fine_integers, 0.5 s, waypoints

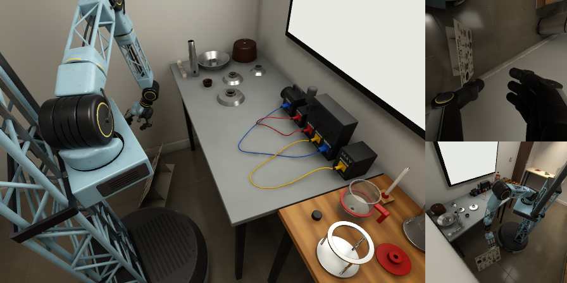R 256 550 645, -42 32 -85, -68 51 53, 50, tips 0 -37 176, 30 35 178, 0 35 178, -30 36 178. Base. Camera 119 -599 1562, 33 61 -72, 84 -54 -6
25645,55044,64450,12555,-25073,-7262,4953,0,-3744,17563,3034,3541,17798,0,3539,17817,-3034,3562,17813,0,0,0

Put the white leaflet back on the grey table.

25645,55030,52254,12555,-25078,-7258,4948,0,-3737,17572,3034,3541,17820,0,3527,17758,-3034,3547,17846,-3,0,0
